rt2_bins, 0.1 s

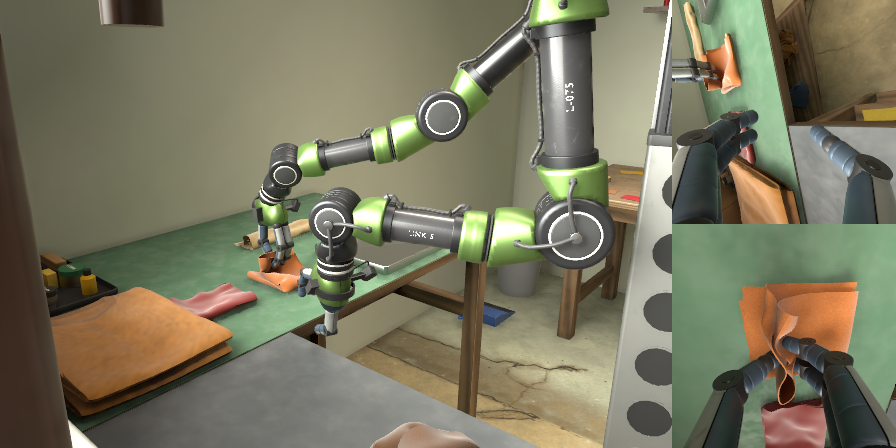R 671 7 45, -10 2 -99, -97 21 11, 0, tips 0 -6 146, 12 7 147, -12 6 147. L 438 220 63, 56 -43 -71, -56 43 -71, 57, tips 0 38 145, 12 -36 147, -12 -37 146. Base. Camera -74 1053 534, 46 -83 -30, -87 -48 -1

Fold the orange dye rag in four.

0 128 128 128 128 128 128 205 128 119 129 128 135 129 128 135 129 128 128 128 128 128 128 138 128 128 128 128 128 128 128 128 128 128 128 128
